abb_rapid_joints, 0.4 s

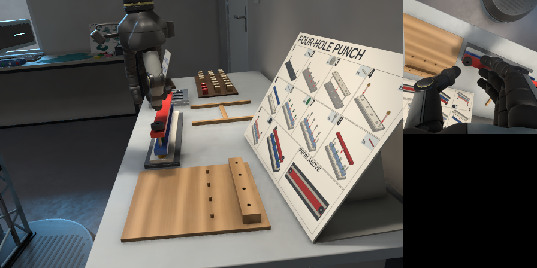R joints 12 35 -3 117 4 28 -131, 620 -147 172, 0 0 -100, -39 92 0, 40, tips 0 -33 176, 30 30 178, 0 31 178, -30 30 178. Torso joints 590. Base. Camera 768 -801 360, -7 91 -40, 100 4 -8
MoveAbsJ [12.0,35.1,-3.2,116.8,4.0,28.0,-131.1], vmax, fine, tool0;
g_MoveTo 40.2;
Set_thumb [0.0,-33.0,175.9];
Set_index [30.3,30.0,177.7];
Set_middle [0.0,30.6,178.1];
Set_ring [-30.3,30.5,178.0];
Set_torso [590.5];
Set_base [0.0,0.0,0.0];

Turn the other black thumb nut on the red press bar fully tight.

MoveAbsJ [14.3,37.6,-1.3,116.4,2.0,25.8,-135.5], vmax, fine, tool0;
g_MoveTo 40.1;
Set_thumb [0.0,-32.9,176.0];
Set_index [30.3,30.3,177.7];
Set_middle [0.0,30.5,178.1];
Set_ring [-30.3,30.6,177.9];
